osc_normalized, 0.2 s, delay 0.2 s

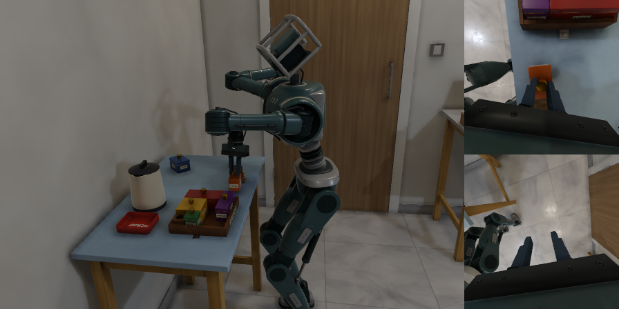R 20 -582 190, 0 0 -100, -29 -96 0, 37. L 300 78 87, 9 19 -98, 89 -46 -1, 21. Base. Camera 287 1563 745, 1 -93 -36, -100 1 -6

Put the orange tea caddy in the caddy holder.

[0.000, 0.000, 0.000, 0.000, 0.000, 0.000, 0.32, 0.035, 0.094, 0.211, 0.000, 0.002, -0.008, 1.00, 0.000, 0.000, 0.000]
